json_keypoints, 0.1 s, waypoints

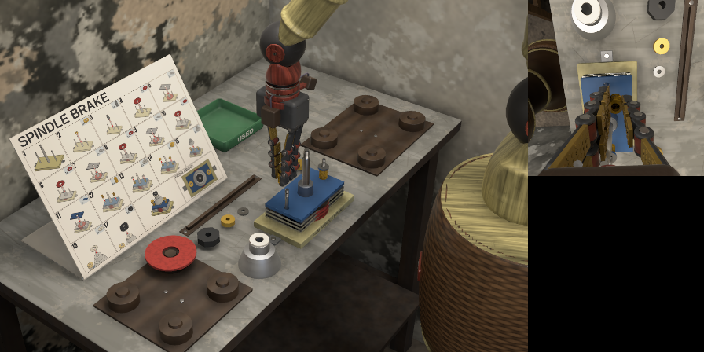R 489 -64 138, 0 0 -100, 91 -41 0, 15. Base. Camera 223 1225 1072, 19 -79 -58, -97 -22 -1
{"arm": {"points": [488.8, -64.0, 258.0, 472.5, -56.7, 138.1, 504.5, -71.3, 138.0]}, "base": [0.0, 0.0, 0.000]}

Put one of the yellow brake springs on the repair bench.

{"arm": {"points": [504.3, -80.5, 250.8, 490.7, -74.1, 130.9, 517.4, -86.0, 130.8]}}
